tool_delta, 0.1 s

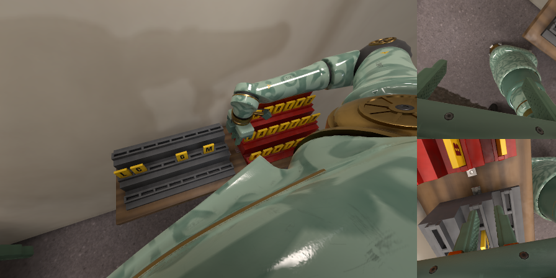R 109 502 338, 1 100 -1, 32 -1 -95, 23. L -429 394 -55, 0 100 0, 79 0 62, 110. Base. Head -38 56. Camera 1464, 0 83 56, 100 0 0

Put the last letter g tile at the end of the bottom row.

R447494495500499500500 L500500500 B500500500
